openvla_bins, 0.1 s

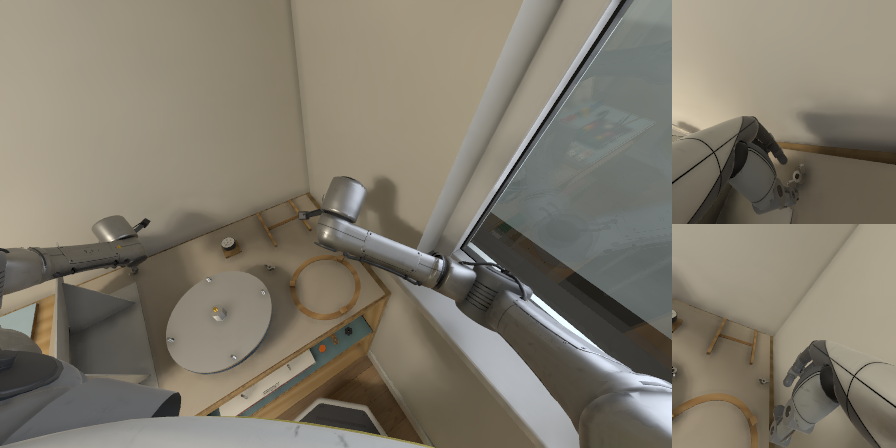R -12 4 717, 0 65 76, -12 -75 65, 17, tips 16 28 122, 18 74 123, 7 47 80, -11 43 71. L -711 143 851, -1 73 69, 97 16 -15, 20, tips 14 -25 134, 17 -76 135, 7 -47 80, -11 -44 72. Base. Camera 1628, 0 -65 -76

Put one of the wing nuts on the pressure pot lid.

128 128 128 128 128 128 40 128 128 128 128 128 128 128 128 128 128 128 128 128 128 129 128 128 128 51 128 128 128 128 128 128 128 128 128 128 128 128 128 128 128
